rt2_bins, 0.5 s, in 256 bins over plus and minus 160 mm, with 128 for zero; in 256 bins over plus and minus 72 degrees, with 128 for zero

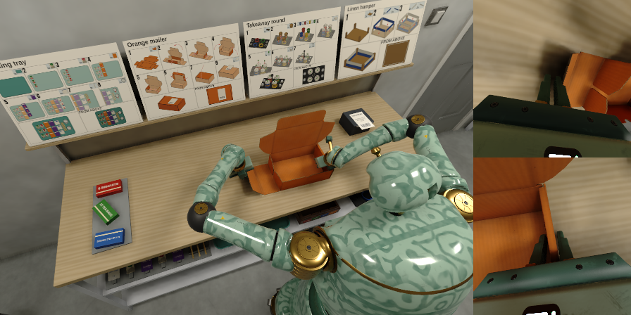R 553 -117 24, 53 -15 -84, -1 -98 17, 21. L 566 268 41, 10 -26 -96, -2 -96 26, 8. Base. Camera -43 477 1007, 59 -17 -79, -28 -96 -1

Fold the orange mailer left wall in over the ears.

0 128 128 128 128 128 128 207 127 99 165 121 129 128 117 128 128 128
